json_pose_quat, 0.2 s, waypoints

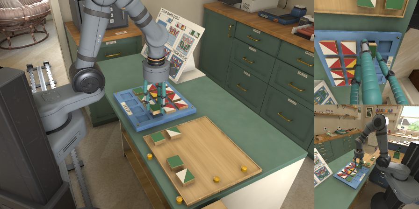R 369 -263 60, 0 0 -100, -100 -4 0, 54. Base. Camera -411 -568 671, 76 29 -58, 36 -93 0
{"arm": {"position": [0.369, -0.263, 0.060], "rotation": [0.002, -0.722, 0.691, -0.001], "gripper": 0.054}, "base": [0.000, 0.000, 0.000]}

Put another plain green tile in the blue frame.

{"arm": {"position": [0.369, -0.263, 0.054], "rotation": [0.000, -0.726, 0.688, 0.001], "gripper": 0.044}}
